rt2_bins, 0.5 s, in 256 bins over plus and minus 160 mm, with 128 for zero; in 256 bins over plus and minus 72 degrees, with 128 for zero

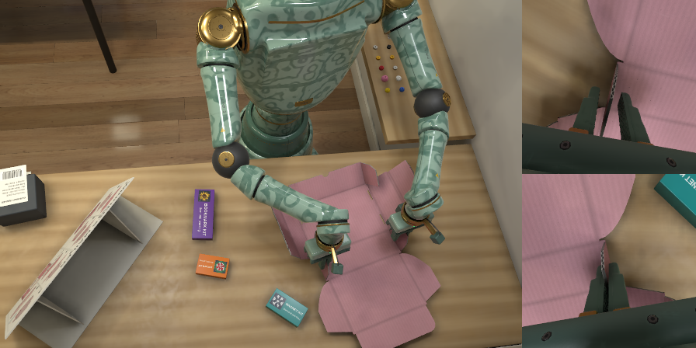R 625 -119 50, 25 -1 -97, 2 -100 2, 2. L 617 123 48, 14 1 -99, 2 -100 0, 25. Base. Camera 815 -451 1243, -38 20 -91, 33 94 7

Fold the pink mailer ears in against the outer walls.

0 106 128 135 129 79 129 255 110 128 133 127 141 128 200 128 128 128
